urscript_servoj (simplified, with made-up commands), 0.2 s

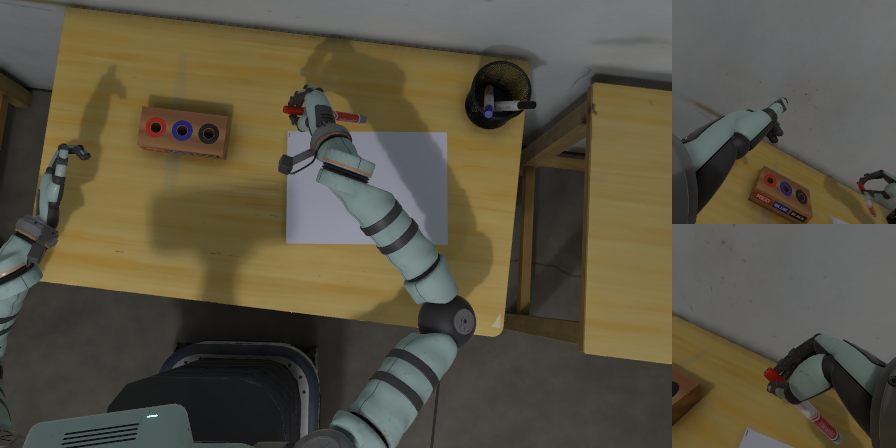R joints 60 51 -29 96 67 -68 77, 669 -164 140, 18 49 -85, 98 -10 15, 9, tips 13 26 104, 18 47 106, 4 49 105. L joints 28 33 -4 133 47 -64 111, 543 138 216, 42 -88 -23, -91 -42 -4, 0, tips 54 -80 67, 19 -68 88, 4 -71 93. Torso joints 148. Base. Camera 362 -246 1398, 9 1 -100, 3 -100 0
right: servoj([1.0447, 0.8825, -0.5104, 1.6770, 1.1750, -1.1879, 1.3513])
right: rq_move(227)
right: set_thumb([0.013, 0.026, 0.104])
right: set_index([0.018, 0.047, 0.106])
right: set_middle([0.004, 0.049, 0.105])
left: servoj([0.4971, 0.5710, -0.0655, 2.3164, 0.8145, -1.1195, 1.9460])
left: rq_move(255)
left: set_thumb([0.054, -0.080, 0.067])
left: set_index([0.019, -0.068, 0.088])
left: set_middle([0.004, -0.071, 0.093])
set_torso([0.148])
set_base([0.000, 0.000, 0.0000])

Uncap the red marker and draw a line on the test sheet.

right: servoj([0.9131, 0.8814, -0.3622, 1.8280, 1.1349, -1.0547, 1.5475])
right: rq_move(255)
right: set_thumb([0.015, 0.044, 0.098])
right: set_index([0.017, 0.034, 0.101])
right: set_middle([0.004, 0.042, 0.102])
left: servoj([0.5610, 0.4018, -0.1736, 2.2541, 0.6798, -1.0727, 1.9524])
left: set_middle([0.004, -0.070, 0.093])
set_base([0.000, 0.000, -0.0002])
